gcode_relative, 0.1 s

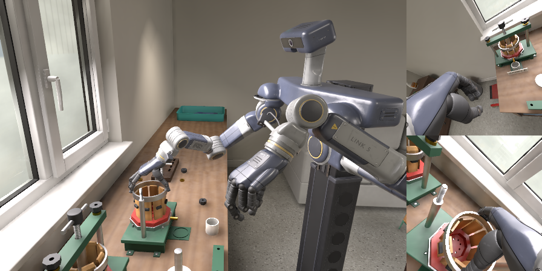R 594 -121 195, -1 2 -100, 99 -16 -1, 96, tips 17 -25 117, 22 116 118, 4 116 120, -11 114 118, -28 109 99. L 397 381 404, 0 0 -100, -98 -17 0, 16, tips 15 -31 125, 24 -63 125, 6 -63 125, -10 -41 66, -21 -39 60. Base. Camera 590 855 735, -20 -93 -31, -98 21 1

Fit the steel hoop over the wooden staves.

T1 G91 G1 X-0.5 Y0.0 Z-2.5
T2 G91 G1 X0.0 Y0.0 Z0.0 A0.0 B0.0 C0.0 S16.6
